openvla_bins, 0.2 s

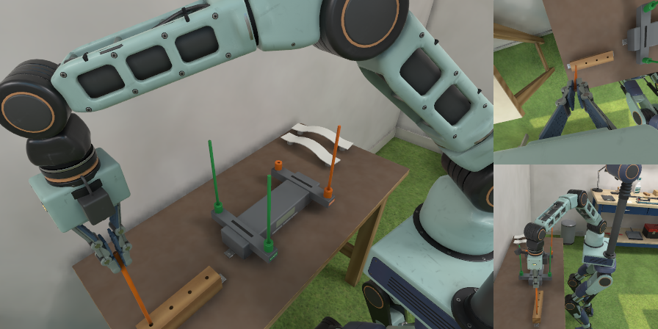R -210 150 500, 4 79 62, 71 -46 54, 7. Base. Camera 704, -4 -79 -62

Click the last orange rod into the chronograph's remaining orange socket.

133 96 116 128 128 128 0 128 128 128
